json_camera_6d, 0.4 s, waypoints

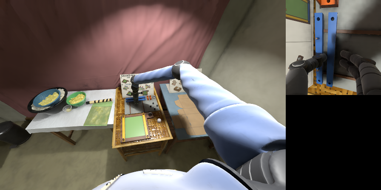R -87 62 1180, -3 53 85, 14 84 -52, 39, tips 0 -32 177, 15 30 178, -15 30 178. Base. Camera 935, 0 -70 -72
{"arm": {"position": [-0.087, 0.062, 1.180], "rotation": [0.990, -0.101, 0.100, 0.139, 0.840, -0.525], "gripper": 0.039, "thumb": [0.000, -0.032, 0.177], "index": [0.015, 0.030, 0.178], "middle": [-0.015, 0.030, 0.178]}, "base": [0.000, 0.000, 0.000]}

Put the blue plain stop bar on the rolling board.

{"arm": {"position": [-0.086, 0.073, 1.177], "rotation": [0.990, -0.100, 0.100, 0.138, 0.842, -0.522], "gripper": 0.040, "thumb": [0.000, -0.032, 0.177], "index": [0.015, 0.030, 0.178], "middle": [-0.015, 0.031, 0.178]}, "base": [0.000, 0.000, 0.000]}
